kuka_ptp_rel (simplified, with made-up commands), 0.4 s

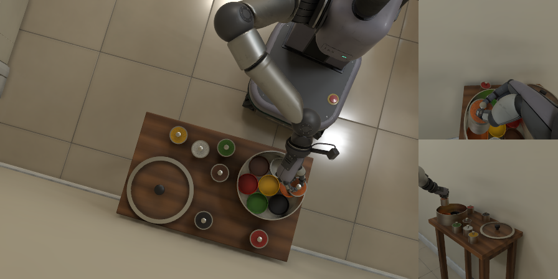R joints 136 29 57 116 68 51 -42, 522 41 141, 27 55 -79, 90 -43 0, 4, tips 13 27 104, 13 48 105, 6 38 52, -8 36 47. Torso joints 598. Base. Camera 631 -168 1388, -10 -4 -99, -41 91 0

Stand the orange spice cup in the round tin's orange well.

PTP_REL {A1 -0.65, A2 -0.01, A3 -0.52, A4 0.80, A5 -1.80, A6 -0.06, A7 1.59}
GRIP(0.0)
